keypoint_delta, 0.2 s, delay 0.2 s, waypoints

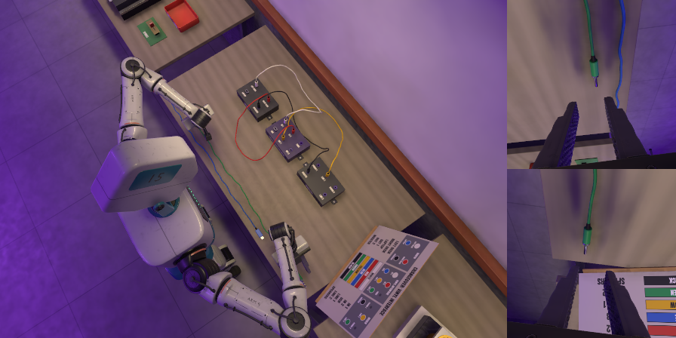R 101 1362 21, 33 81 -49, 84 -1 54, 36. L -353 1364 701, -32 82 48, -82 2 -57, 36. Base. Camera 1459, -6 95 31, 100 6 0

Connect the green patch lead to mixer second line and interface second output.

R493540492506488487505490488 L493541490491487513492489511 B500500500
